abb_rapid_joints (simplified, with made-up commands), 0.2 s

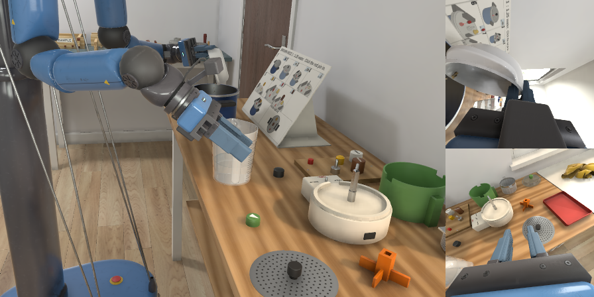R joints 34 -12 113 30 -55 142, 490 -383 214, 81 -5 -59, -6 -100 0, 32. L joints 70 -1 80 99 -101 -19, 385 421 261, 86 -48 19, -24 -4 97, 11. Torso joints 839. Base. Camera 464 -1072 488, -1 93 -37, 100 3 5
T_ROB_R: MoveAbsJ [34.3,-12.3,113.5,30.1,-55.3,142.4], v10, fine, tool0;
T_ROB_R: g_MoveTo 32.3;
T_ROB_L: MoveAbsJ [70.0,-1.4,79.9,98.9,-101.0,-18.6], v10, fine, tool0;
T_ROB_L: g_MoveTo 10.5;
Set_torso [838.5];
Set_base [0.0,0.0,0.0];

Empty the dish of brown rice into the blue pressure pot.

T_ROB_R: MoveAbsJ [34.3,-12.3,113.5,30.2,-55.4,142.3], v10, fine, tool0;
T_ROB_L: MoveAbsJ [70.0,-1.4,80.0,99.1,-101.0,-18.7], v10, fine, tool0;
T_ROB_L: g_MoveTo 0.0;
